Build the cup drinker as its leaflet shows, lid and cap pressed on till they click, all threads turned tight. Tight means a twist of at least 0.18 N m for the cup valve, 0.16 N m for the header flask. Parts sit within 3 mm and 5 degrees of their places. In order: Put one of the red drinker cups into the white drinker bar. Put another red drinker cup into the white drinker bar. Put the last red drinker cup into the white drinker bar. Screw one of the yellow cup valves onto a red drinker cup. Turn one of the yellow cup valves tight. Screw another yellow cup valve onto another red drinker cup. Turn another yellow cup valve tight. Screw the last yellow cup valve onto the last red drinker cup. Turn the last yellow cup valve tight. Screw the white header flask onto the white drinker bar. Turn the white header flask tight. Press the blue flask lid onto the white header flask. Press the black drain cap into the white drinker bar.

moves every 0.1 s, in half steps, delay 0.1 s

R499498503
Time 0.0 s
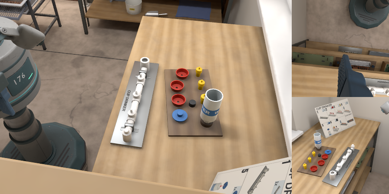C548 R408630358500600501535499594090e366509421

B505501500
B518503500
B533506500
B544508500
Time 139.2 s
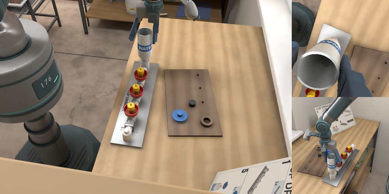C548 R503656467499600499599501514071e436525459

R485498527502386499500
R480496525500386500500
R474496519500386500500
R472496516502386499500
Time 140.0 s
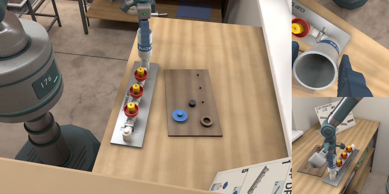C548 R493656474501600500471500596071e430521461

R471496482498384501500
R475496477500386500500
R480498472499386503500
R488498470498386501500
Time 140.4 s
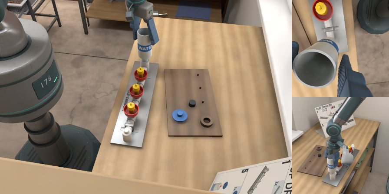C548 R488656470501600500413501550071e427519460

R494498469498386501500
R501496469498388501500
R507498475498400501500
R510498481498420501500
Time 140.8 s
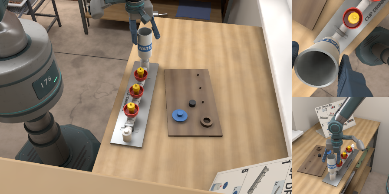C548 R488656464500600501408500460071e428519456

R506498490498454501500
hold
hold
hold
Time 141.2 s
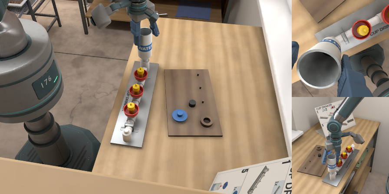C548 R489656462499600500418500442071e428519456

R496496498500500500460
R496496498502500499460
R497498499502500499460
R495498499500502500460
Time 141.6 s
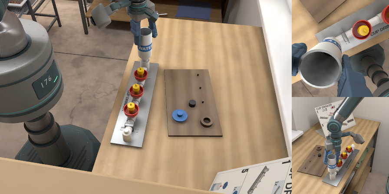C548 R489656463500600500418500443059e428519456

R495498499500506500490
R491500505500536500490
R488500511500570500490
R489500520502596499500
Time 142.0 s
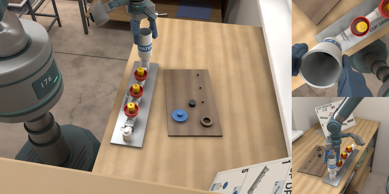C548 R489656464500600500406500466058e428519457

R492500523502610499500
R496500525502614499500
R502500524502616496500
R506500522502616496500
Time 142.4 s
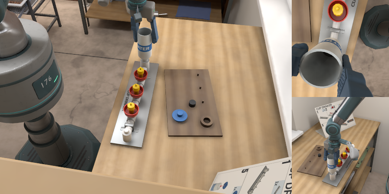C548 R489656469499600499407500537058e428519459

R511500519502616496500
R516500516502616496500
R520500511501618495500
R521500504500618496500
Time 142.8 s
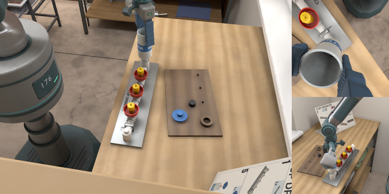C548 R494656473498600500478500598058e431522461

R521500500500616496500
R519500494500616496500
R519500489497618495500
R516500484498618497500
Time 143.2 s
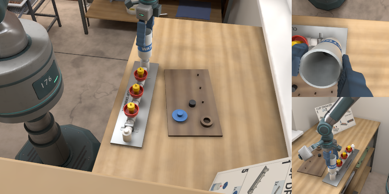C548 R499656471498600501559500581058e434524460

R512500481495618496500
R506500478496618498500
R502500476496618498500
R497500474496618500500
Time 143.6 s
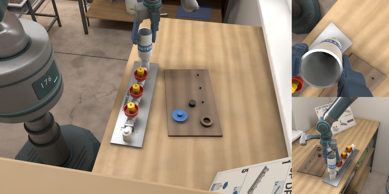C548 R502656466500600502600500507058e435525457

R491500475496618500500
R484500477496618500500
R481500479497614502500
R479500484497602502500
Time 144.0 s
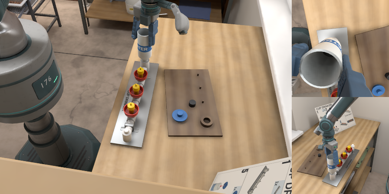C548 R500657461501600501570500429058e434523455

R482500489498582504500
R487500494498548504500
hold
hold
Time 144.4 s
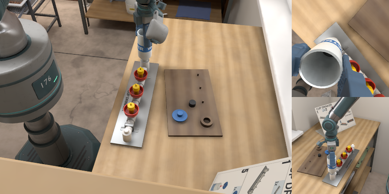C548 R497657460501600500538500408058e433522455

hold
R497500499499502503514
hold
hold
hold
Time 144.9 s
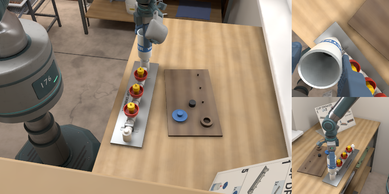C548 R497657460500600500538500407072e433523455

R503496501500480500500
R511496503500446500500
R518498508500416500500
R518498515500398500500
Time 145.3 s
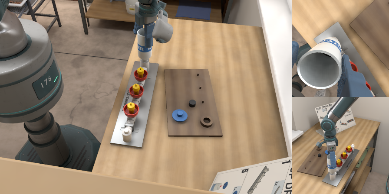C548 R499657460499600500561500421072e435524455

R514498524500388500500
R509496527499384498500
R501498530501384497500
R494498529502386499500
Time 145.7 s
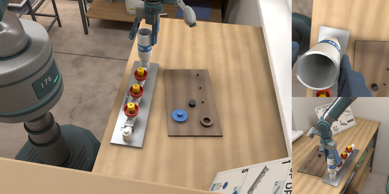C548 R503657466500600499600500492072e436525458

R488498528500386500500
R483496526500386500500
R478496522501386502500
R473496518501386502500
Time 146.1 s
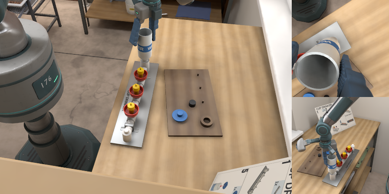C548 R501657471500600499578501563072e435525461

R470498512500386500500
R466498505500386500500
R467496498501386502500
R467496491501384502500
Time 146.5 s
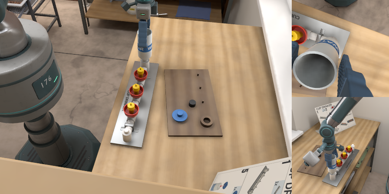C548 R494657474501600499492501600072e431522462

R470498485501384502500
R472498479499386503500
R477496476498386501500
R484498472498386501500
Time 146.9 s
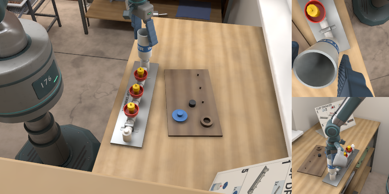C548 R489657472501600500426500567072e428520460

R491498468498386501500
R497498467498386501500
R504496470498394501500
R509496479498408501500
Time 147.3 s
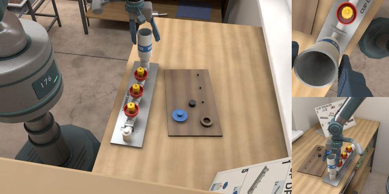C548 R487657465501600501401501488072e427519457

R508498486498436501500
R503498494498472501500
hold
R496498500499500498500
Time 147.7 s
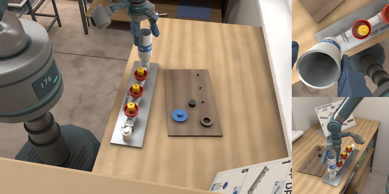C548 R489657462499600500418500443072e429520456

hold
hold
R499496498500500500460
R499496498500500500460
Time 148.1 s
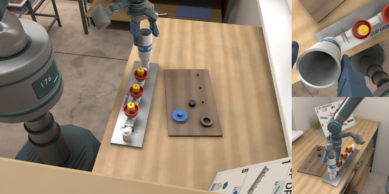C548 R489657462500600500418500443072e428519456

R496498498500500500460
hold
R495498499500500500460
R495498499500500500490
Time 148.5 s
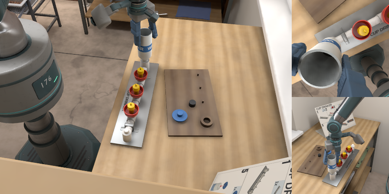C548 R489657462500600500418500443060e428519456

R492498502502520499490
R489498509502554499490
R489498518502584499500
R491498524502604499500
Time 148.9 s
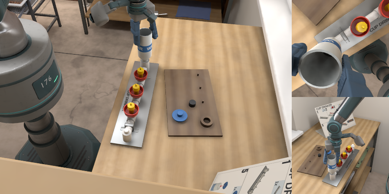C548 R489657464500600499406500466060e428519457

R496500525502612499500
R500500525503616498500
R507500524502616496500
R510500522502616496500
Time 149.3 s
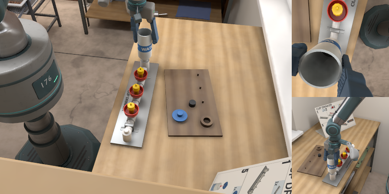C548 R489657469499600499407499537060e429520459

R514500517501616495500
R519500512501616495500
R520500507500616496500
R522500501500618496500
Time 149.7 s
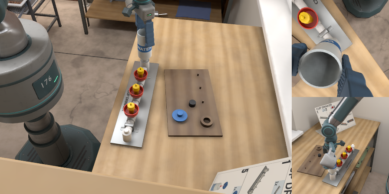C548 R494657473498600500478500598060e432523461

R520500495499618494500
R520500491497618495500
R517500486498618497500
R514500480496618498500
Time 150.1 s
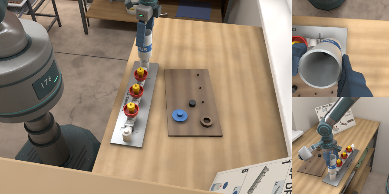C548 R499657472498600501560500580060e435525460

R508500477496618498500
R504500475496618498500
R497500474496618500500
R492500474496618500500
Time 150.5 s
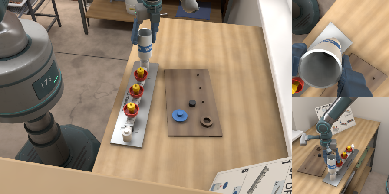C548 R502657467500600502599500516059e436525458

R489500476496610500500
R485500481497594502500
R485500486497568502500
R487500489499534503490
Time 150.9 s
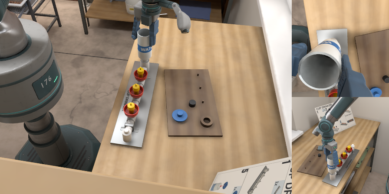C548 R501657463501600500579500439059e435524456

R487500489499516503490
R488500491499510503490
hold
hold
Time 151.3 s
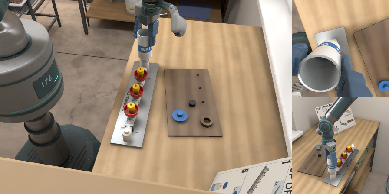C548 R501657463500600500575500434058e435524456

hold
hold
hold
R488500491501510502515
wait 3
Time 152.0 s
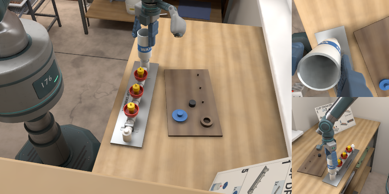C548 R500657461500600500574500432073e435524455

hold
hold
hold
hold
R499478498
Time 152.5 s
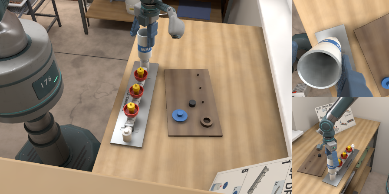C548 R500657461500600500572500431073e435524455

R501454497
R500424496499500498500
R500408493
R507418480
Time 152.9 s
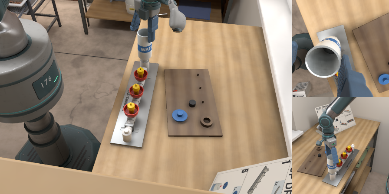C548 R500649461500600500572500431073e430520455

R517446461
R532484431
R545510405
R549532392500502500500
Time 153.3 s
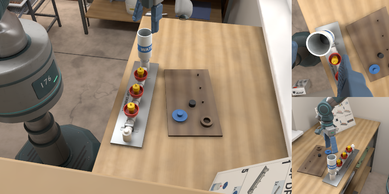C548 R506638450500600500572500431073e429520448

R550542391
R547552393
R546556395497502499500
R545562398
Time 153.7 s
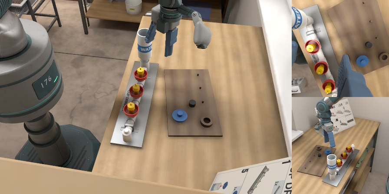C548 R515646430499600501572501430073e438527440

R546570403499502498500
R541582407
R536590417
R529594437
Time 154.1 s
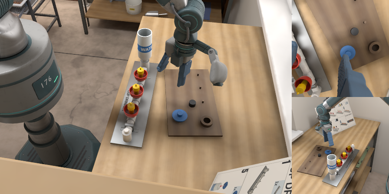C548 R526664407499600501571502429073e453547426

R521594456
R509576476
R502552492
R500522500
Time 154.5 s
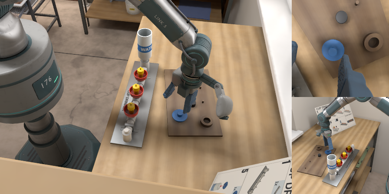C548 R530682398499600501571501429073e459560421

R498506501
hold
hold
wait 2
R499498503
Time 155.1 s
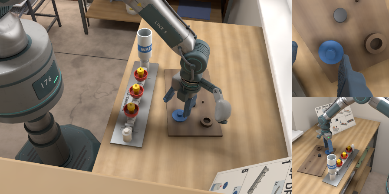C548 R530684398500600500571500429073e459560421

hold
hold
hold
R493514504500502500467
R489528509
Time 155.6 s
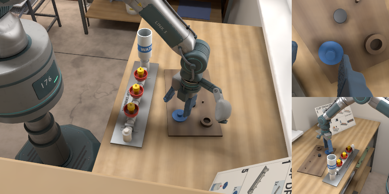C548 R530684398500600500571500429073e459560421

R489532509
R491524508
R493512504
hold
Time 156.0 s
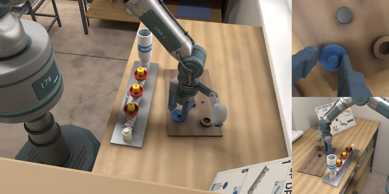C548 R529690400500600500570500429040e460563422

R497500502
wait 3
R498500501500500500460
hold
hold
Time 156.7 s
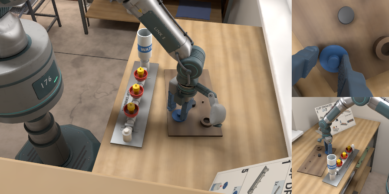C548 R528690400500600500570500429040e460563422

hold
hold
hold
R497490499
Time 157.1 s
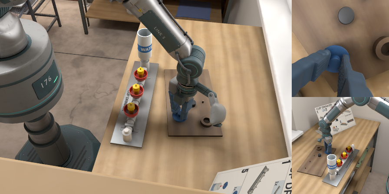C548 R528690400500600500570500429020e460563422

R498468501
R493436511
R481408531
R471398554
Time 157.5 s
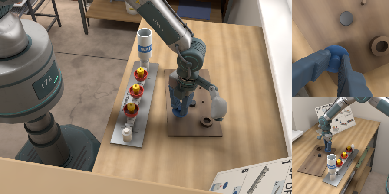C548 R528682402500600500570500429020e458558423

R463400572
R458410584
R455416590
R452420594
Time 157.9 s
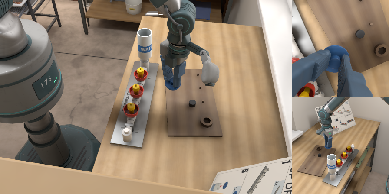C548 R519659420501600499570499429020e445535435

R451422595
R449424596
R448426599
R447432601
